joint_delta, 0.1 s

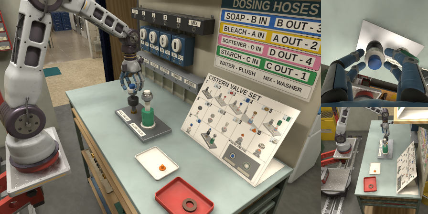R joints -11 17 108 0 56 78, 775 96 167, -1 0 -100, 39 -92 0, 46, tips 19 -31 147, 18 31 147, -18 31 147, -18 -31 147. Torso joints 386. Camera 350 -830 621, 47 73 -49, 84 -54 0

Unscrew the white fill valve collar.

R499499501498498817499t500500501i500500500m500500500r500500500
